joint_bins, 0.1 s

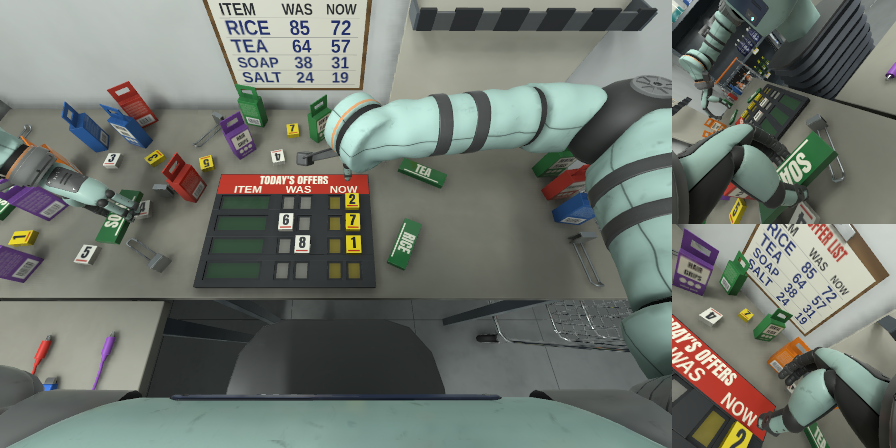R joints 87 39 -76 115 81 -112 135, 481 -24 99, 2 0 -100, 100 -7 2, 48, tips 13 9 105, 18 69 106, 3 70 106. L joints 42 100 -54 100 161 -81 -77, 375 411 76, 0 1 -100, 12 99 1, 32, tips 13 -13 105, 17 -58 105, 3 -58 105. Torso joints 219. Base. Head 0 54. Camera 143 2 502, 45 0 -89, 0 -100 0

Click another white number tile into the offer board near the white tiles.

123 135 133 116 123 142 107 152 128 128 128 128 128 128 128 128 128 135 119 129 138 123 112 131 56 128 128 128 128 128 128 128 128 128 128 128 128 128 128 128
